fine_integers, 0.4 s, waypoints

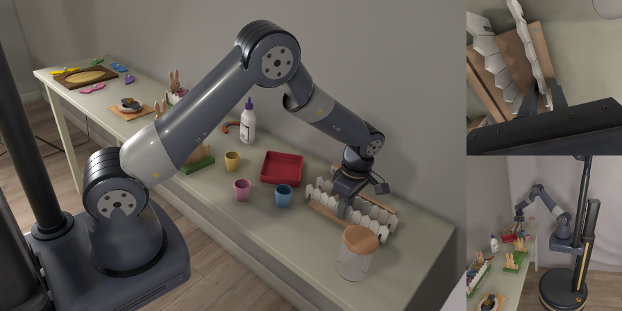R 579 -175 875, 0 0 -100, -99 -15 0, 23. Base. Camera -64 -529 1501, 50 66 -56, 81 -59 2
57906,-17545,87518,-23810,20454,-58,2317,0,0,0

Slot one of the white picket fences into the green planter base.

57897,-17513,87450,-23775,20509,-38,0,-5,2,0
